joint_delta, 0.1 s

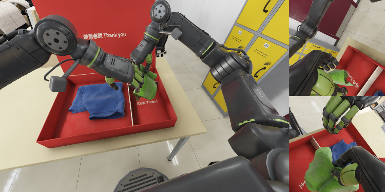R joints 86 33 -63 81 108 -98 -54, 486 -133 214, 3 -13 -99, -27 95 -13, 2, tips 18 42 123, 20 61 127, 3 58 127, -12 49 122, -28 51 109. L joints 93 28 -71 109 105 -67 -35, 385 -38 243, 27 -14 -95, 38 93 -2, 59, tips 15 -10 124, 21 -84 125, 4 -84 125, -13 -85 121, -28 -86 109. Torso joints 336. Base. Head -16 49. Camera 98 -22 522, 63 -18 -75, -28 -96 0

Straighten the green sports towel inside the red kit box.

R500492501488506484468498t503533482i500474489m502487493r500500500l500500500 L477471501468491508420499t500500500i500500500m500500500r500500500l500500500 B500500500
